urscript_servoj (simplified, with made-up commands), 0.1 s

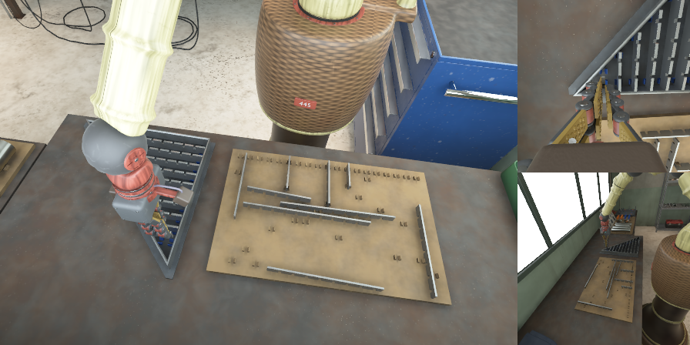R joints 21 39 36 69 0 36 63, 639 -233 92, 0 0 -100, -99 -11 0, 4. Torso joints 384. Camera 856 15 714, -55 -11 -83, -26 97 4
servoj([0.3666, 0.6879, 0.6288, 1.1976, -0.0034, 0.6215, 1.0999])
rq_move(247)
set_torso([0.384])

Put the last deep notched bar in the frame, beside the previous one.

servoj([0.3688, 0.6921, 0.6287, 1.1949, 0.0045, 0.6204, 1.0956])
rq_move(255)
